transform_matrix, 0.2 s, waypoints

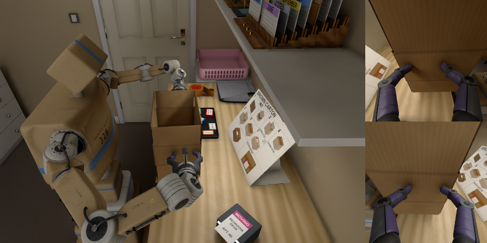R 438 -190 242, 1 95 -31, 100 -1 0, 60, tips 0 -39 146, 0 38 147. L 436 109 244, 1 -95 -32, -100 -1 0, 60, tips 0 38 146, 0 -39 147. Base. Camera 410 -827 872, 3 80 -60, 100 -5 -2
right matrix: 0.003 1.000 0.010 0.438 0.309 -0.010 0.951 -0.190 0.951 0.000 -0.309 0.242; gripper: 0.060; thumb: 0.000 -0.039 0.146; index: 0.000 0.038 0.147
left matrix: 0.004 -1.000 0.009 0.436 -0.318 -0.010 -0.948 0.109 0.948 0.001 -0.318 0.244; gripper: 0.060; thumb: 0.000 0.038 0.146; index: 0.000 -0.039 0.147
base: 0.000 0.000 0.000

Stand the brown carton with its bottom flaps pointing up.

right matrix: -0.001 1.000 0.000 0.437 0.306 0.000 0.952 -0.185 0.952 0.001 -0.306 0.243; gripper: 0.057; thumb: 0.000 -0.037 0.147; index: 0.000 0.036 0.147
left matrix: -0.001 -1.000 0.000 0.435 -0.315 0.000 -0.949 0.104 0.949 -0.001 -0.315 0.244; gripper: 0.066; thumb: 0.000 0.040 0.146; index: 0.000 -0.042 0.148
base: 0.002 0.005 -0.007
